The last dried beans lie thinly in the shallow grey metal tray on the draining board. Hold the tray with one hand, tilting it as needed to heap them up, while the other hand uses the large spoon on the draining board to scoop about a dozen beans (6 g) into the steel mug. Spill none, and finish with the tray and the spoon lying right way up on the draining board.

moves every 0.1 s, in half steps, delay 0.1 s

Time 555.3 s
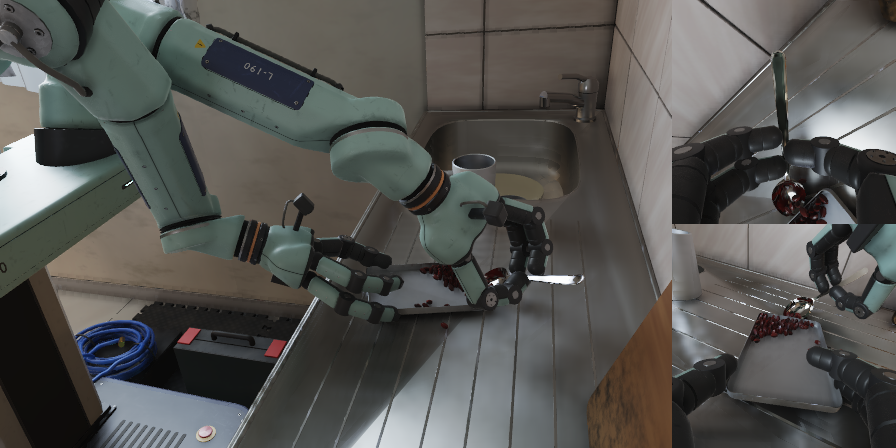C528 R500614415591541500504490401086t500440676i515532676m485565678e426506375 L545606397567574505445554436000t500511659i515489661m485492660e415518423

hold
hold
hold
hold
hold
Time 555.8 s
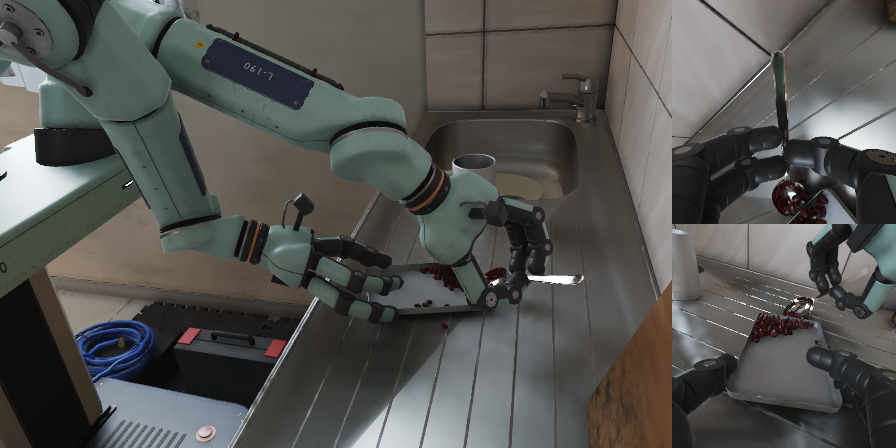C528 R500614415591541500504490401086t500440676i515532676m485565678e426506375 L545606397567574505445554436000t500511659i515489661m485492660e415518423

hold
hold
hold
hold
hold
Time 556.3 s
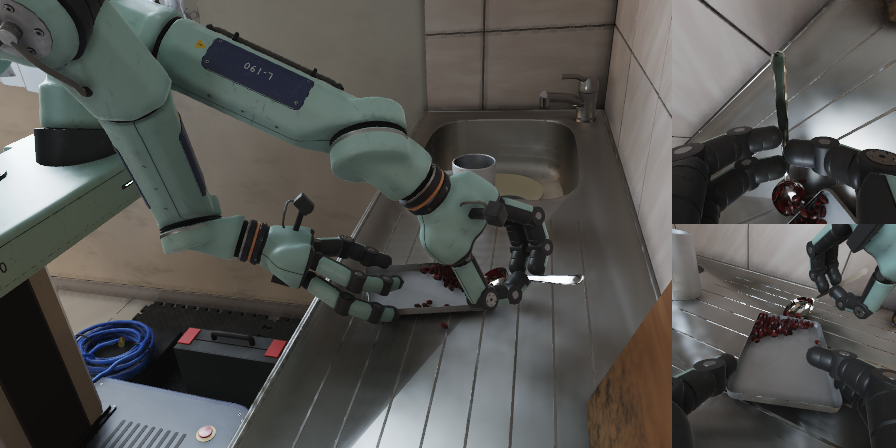C528 R500614415591541500504490401086t500440676i515532676m485565678e426506375 L545606397567574505445554436000t500511659i515489661m485492660e415518423

hold
hold
hold
hold
hold
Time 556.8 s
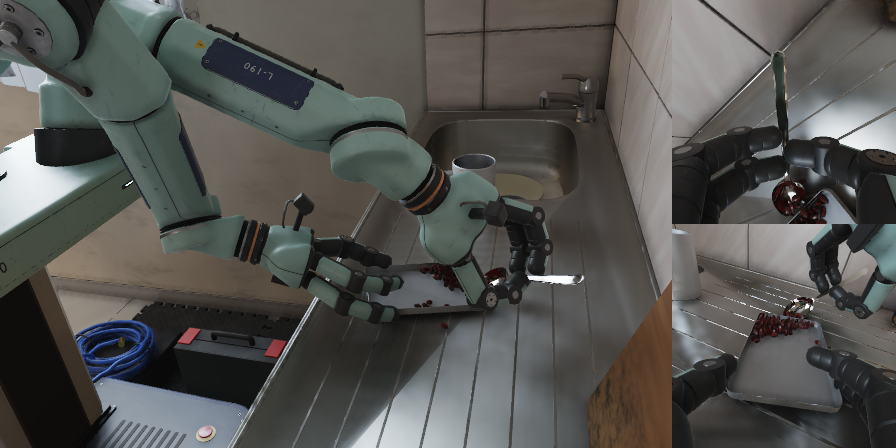C528 R500614415591541500504490401086t500440676i515532676m485565678e426506375 L545606397567574505445554436000t500511659i515489661m485492660e415518423

hold
hold
hold
hold
hold
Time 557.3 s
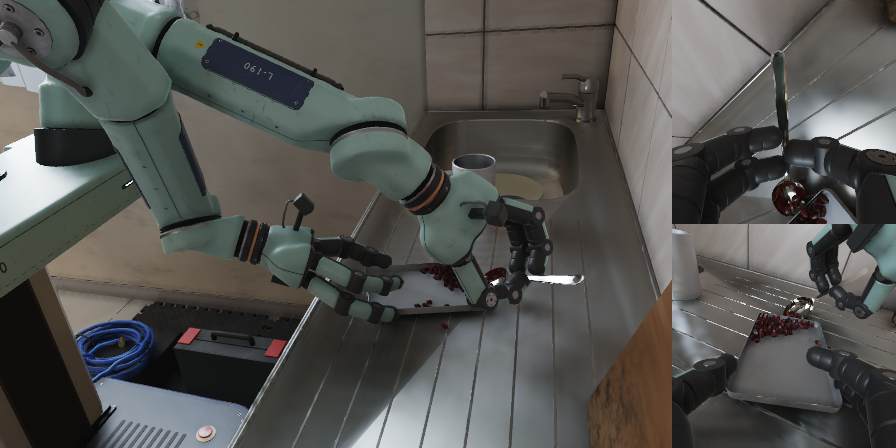C528 R500614415591541500504490401086t500440676i515532676m485565678e426506375 L545606397567574505445554436000t500511659i515489661m485492660e415518423

hold
hold
hold
hold
hold
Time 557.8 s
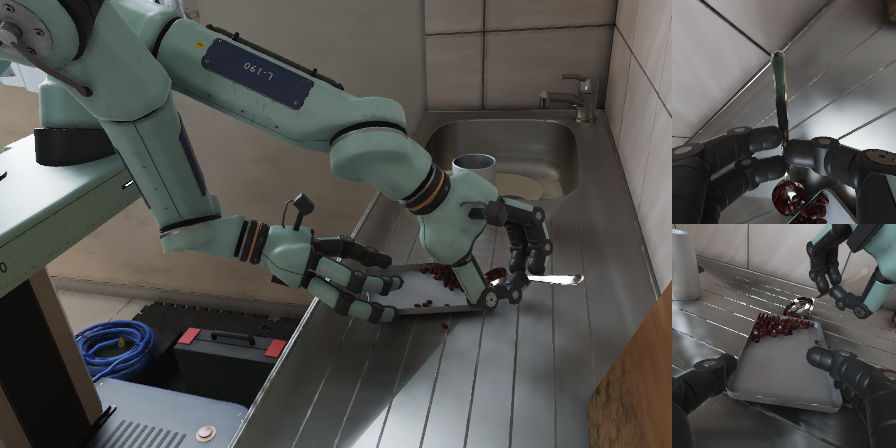C528 R500614415591541500504490401086t500440676i515532676m485565678e426506375 L545606397567574505445554436000t500511659i515489661m485492660e415518423

hold
hold
hold
hold
hold
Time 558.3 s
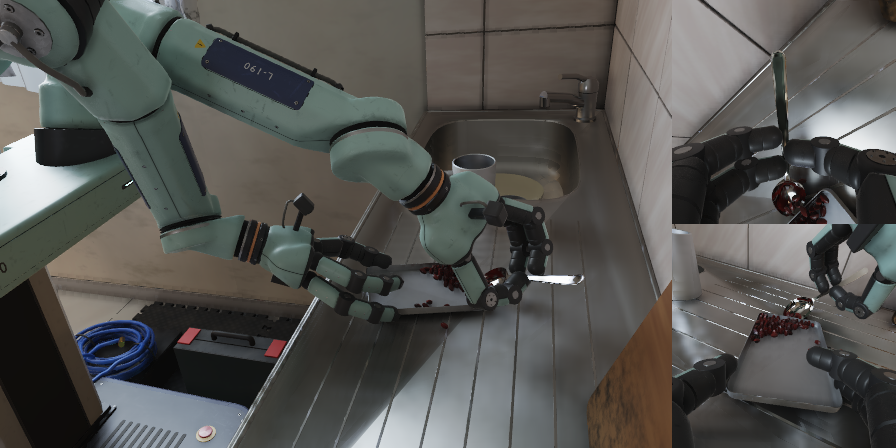C528 R500614415591541500504490401086t500440676i515532676m485565678e426506375 L545606397567574505445554436000t500511659i515489661m485492660e415518423

hold
hold
hold
hold
hold
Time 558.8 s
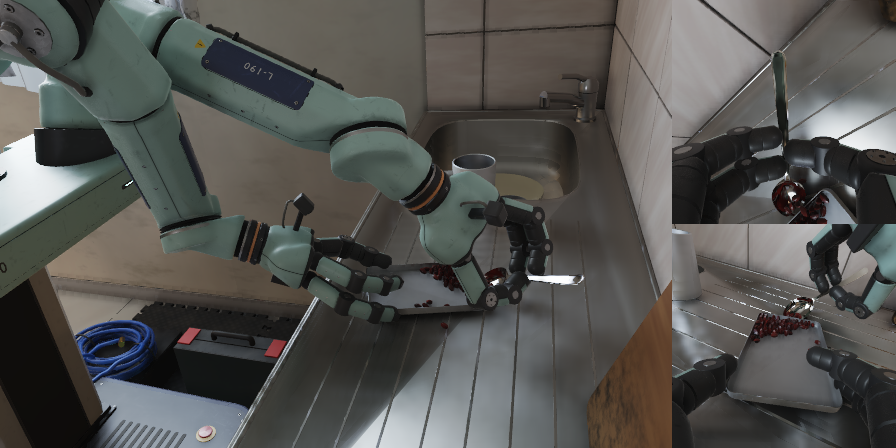C528 R500614415591541500504490401086t500440676i515532676m485565678e426506375 L545606397567574505445554436000t500511659i515489661m485492660e415518423

hold
hold
hold
hold
hold
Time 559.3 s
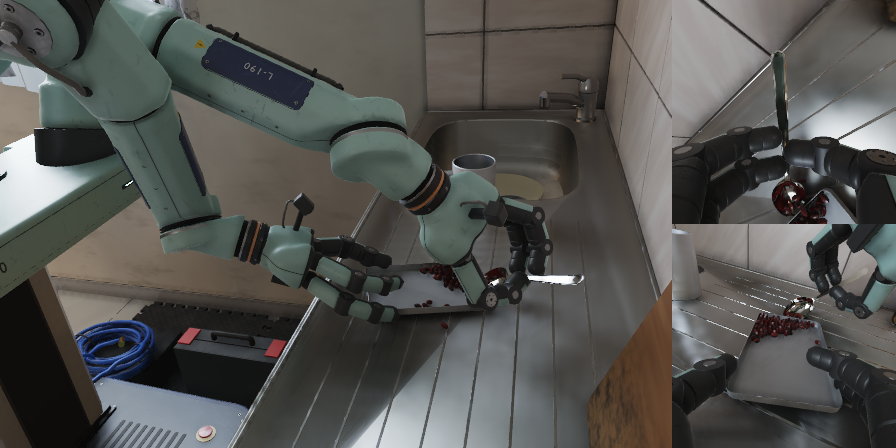C528 R500614415591541500504490401086t500440676i515532676m485565678e426506375 L545606397567574505445554436000t500511659i515489661m485492660e415518423

hold
hold
hold
hold
hold
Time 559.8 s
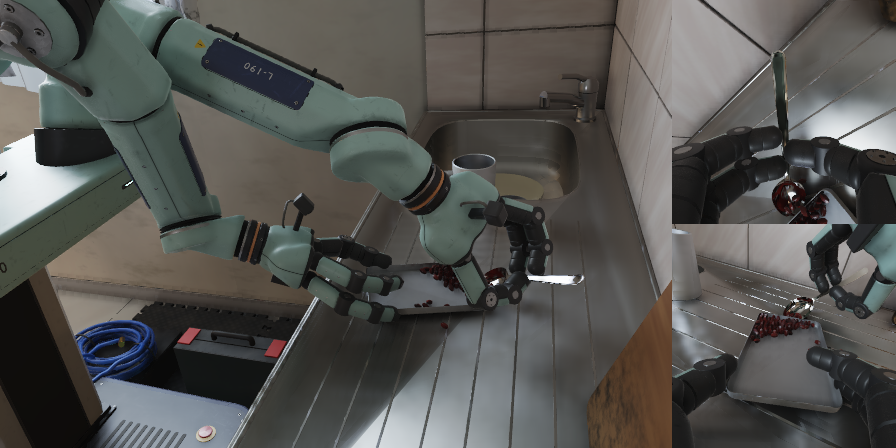C528 R500614415591541500504490401086t500440676i515532676m485565678e426506375 L545606397567574505445554436000t500511659i515489661m485492660e415518423

hold
hold
hold
hold
hold
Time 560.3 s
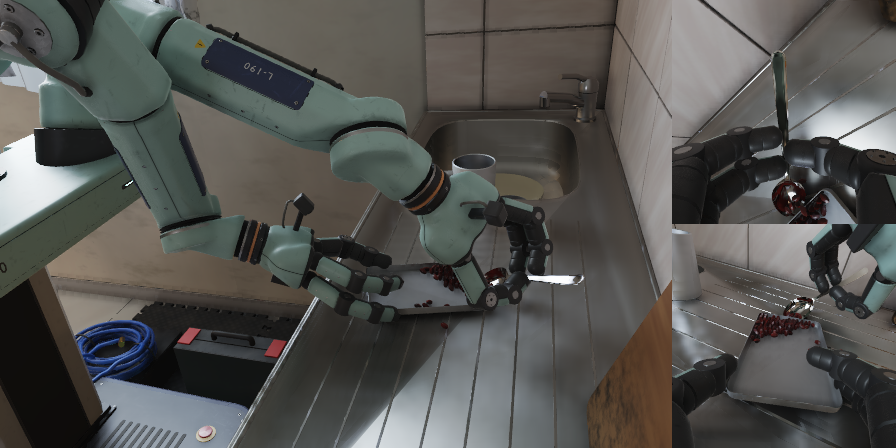C528 R500614415591541500504490401086t500440676i515532676m485565678e426506375 L545606397567574505445554436000t500511659i515489661m485492660e415518423

hold
L499498503499500503500
L502498504499500507500
L504500505500500513500
L505506515502498519500
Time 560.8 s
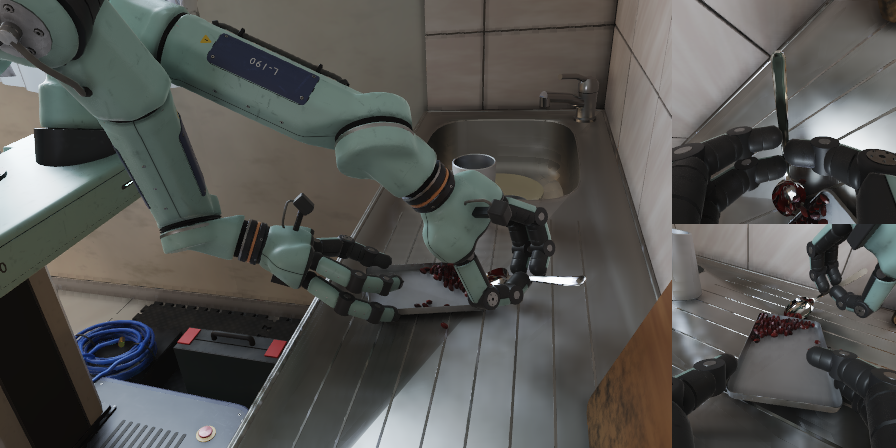C528 R500614415591541500504490401086t500440676i515532676m485565678e426506375 L546607397564577505443552436000t500511659i515489661m485492660e417518424

L504510522504498522500
L501514529505498524500
L495516536506502526500
L490518543506506526500
L485516552505512524500
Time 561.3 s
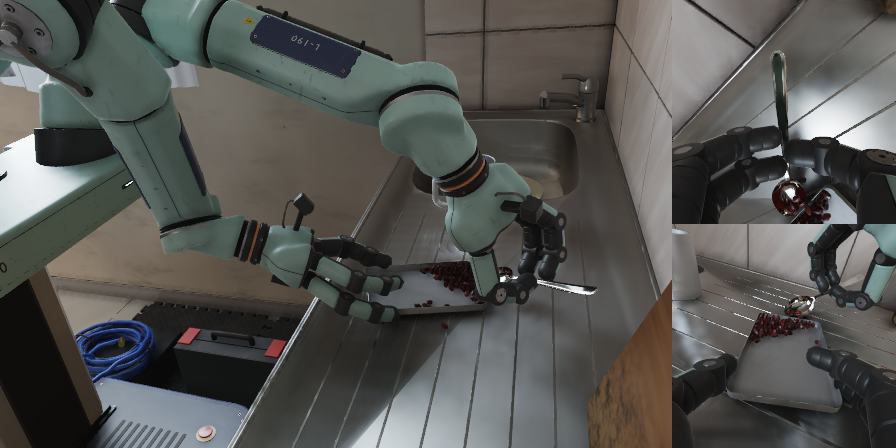C528 R500614415591541500504490401086t500440676i515532676m485565678e426506375 L548607396547588505430541441000t500511659i515489661m485492660e432520434

L479518562508514525500
L472514567510518524500
L465516575511522523500
L461512579511524522500
L457512581511524523500
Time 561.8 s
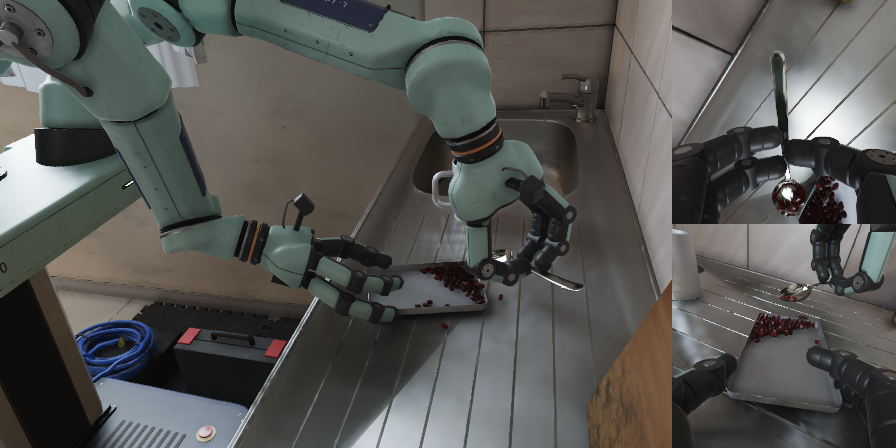C528 R500614415591541500504490401086t500440676i515532676m485565678e426506375 L546603398536593499414532460000t500511659i515489661m485492660e437515439

L454512580511524523500
L454514578512526525500
L454514574512526525500
L454514574512526525500
L453514576514526524500
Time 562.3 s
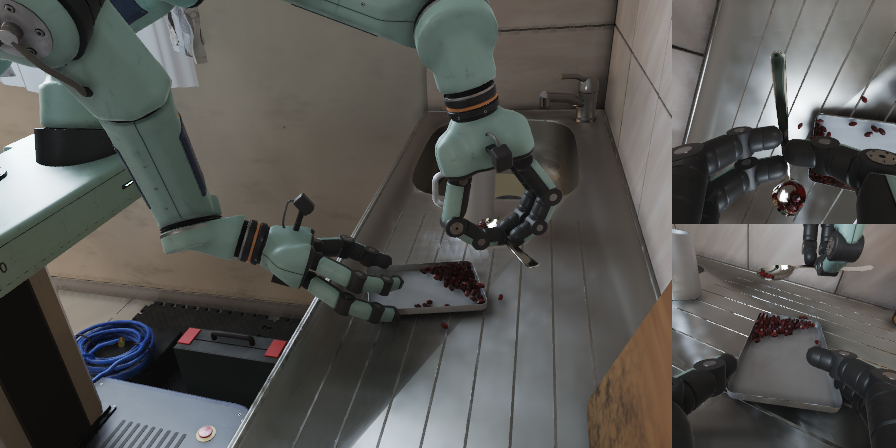C528 R500614415591541500504490401086t500440676i515532676m485565678e426506375 L540597406522597495403521488000t500511659i515489661m485492660e439504446

L454508576513524522500
L456504579512522521500
L459498585514520520500
L462494587515518517500
L463490585514516515500
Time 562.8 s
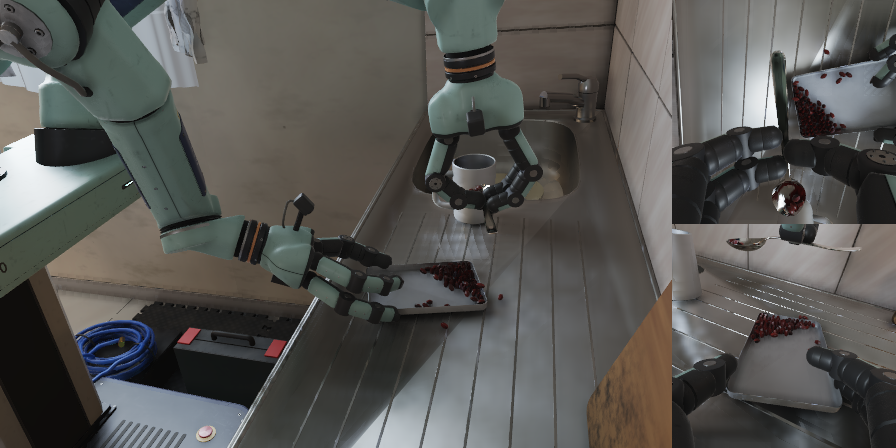C528 R500614415591541500504490401086t500440676i515532676m485565678e426506375 L536588420510599499402510517000t500511659i515489661m485492660e442495455

L468492585511514514500
L473498582509510514500
L480508579503502512500
L489514574496494511500
L495514572491490509500e556558537
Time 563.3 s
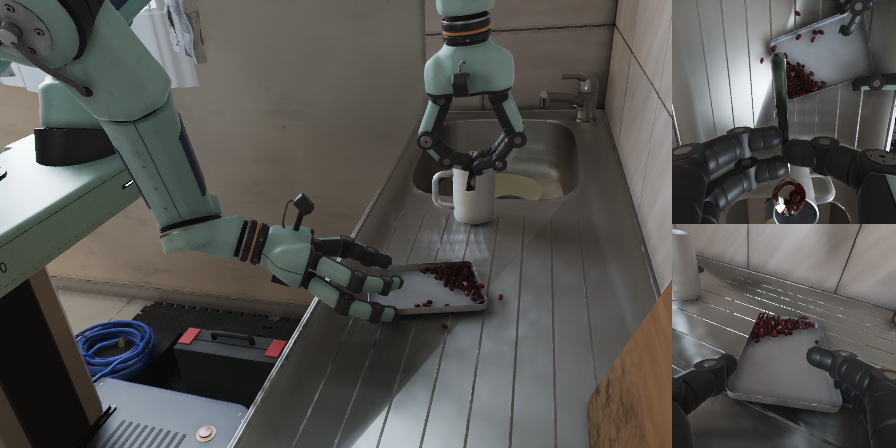C528 R500614415591541500504490401086t500440676i515532676m485565678e426506375 L536582435505600500403505525000t500511659i515489661m485492660e443488463

L498516570488490508500
L499514563486490507500
L501510557483488506500
L502502546478488504500
L501498535473490504500
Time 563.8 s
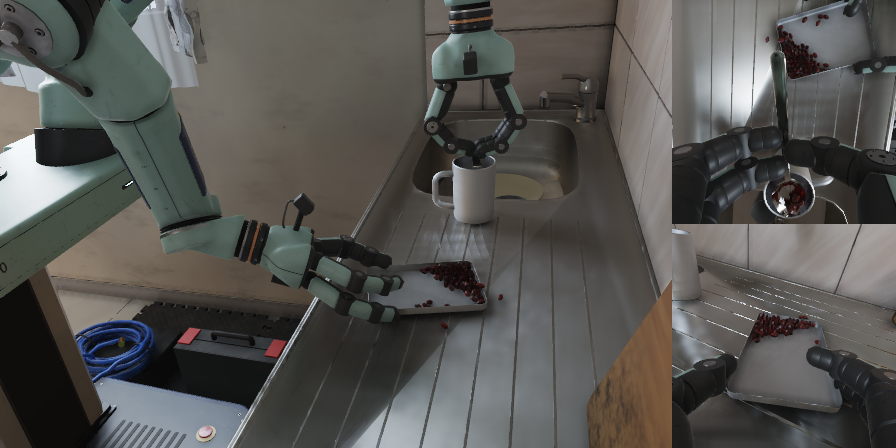C528 R500614415591541500504490401086t500440676i515532676m485565678e426506375 L540583448502599484401504515000t500511659i515489661m485492660e448485476

L502494526470492501500
L500492522468492502500
L502488517465492501500
L503488516465492501500
L502490519463492502500
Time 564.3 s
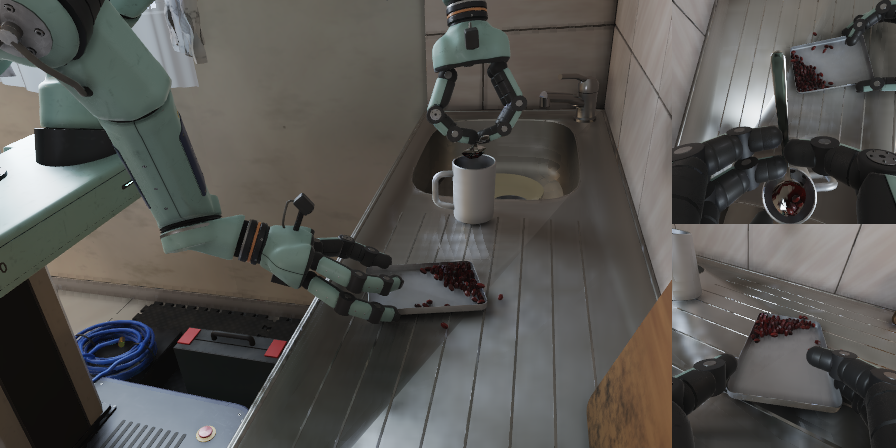C528 R500614415591541500504490401086t500440676i515532676m485565678e426506375 L542580452502590456400505507000t500511659i515489661m485492660e451482493

L502490519463492502500
L500492522464492500500
L499492525463492498500
L498494528463492498500
L498496528463494498500
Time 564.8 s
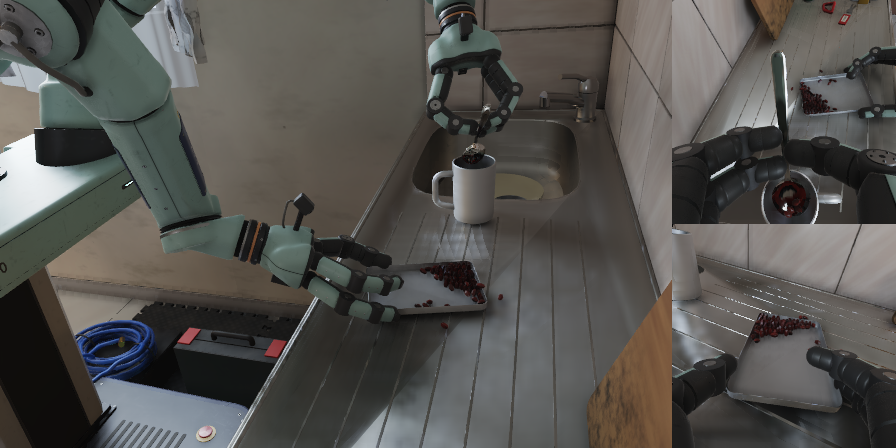C528 R500614415591541500504490401086t500440676i515532676m485565678e426506375 L543577456505573432400506499000t500511659i515489661m485492660e453482508

L498498528465494497500
L496498529465492497500e540574536
L495496527463492498500
L495498527463494498500
L497498526466494499500
